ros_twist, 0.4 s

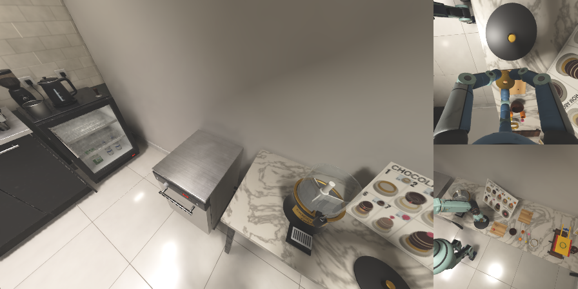R 369 -296 186, 0 0 -100, 82 -58 0, 28, tips 0 -17 145, 14 8 144, -29 15 146. Base. Camera 44 253 744, 63 38 -68, 52 -86 0

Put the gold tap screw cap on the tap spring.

twist: {linear: {x: -0.034, y: 0.232, z: 0.115}, angular: {x: 0.01, y: -0.01, z: 0.69}}
gripper: {position: 0.013}
thumb: {thumb_x: 0.000, thumb_y: 0.000, thumb_z: 0.000}
index: {index_x: 0.000, index_y: 0.000, index_z: 0.000}
middle: {middle_x: 0.000, middle_y: 0.000, middle_z: 0.000}
cmd_vel: {linear: {x: 0.000, y: 0.000}, angular: {z: 0.000}}
